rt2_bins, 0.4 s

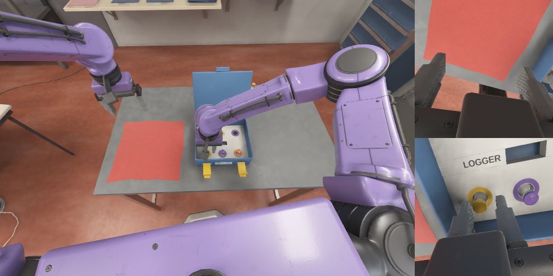R 407 -67 71, 0 0 -100, -14 -99 0, 31. L 514 185 254, 0 0 -100, 0 -100 0, 94. Base. Head -10 60. Camera 116 -11 675, 49 -9 -87, -17 -98 0

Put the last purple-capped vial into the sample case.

0 150 63 144 129 129 128 119 128 128 128 128 128 128 0 128 128 128 128 128
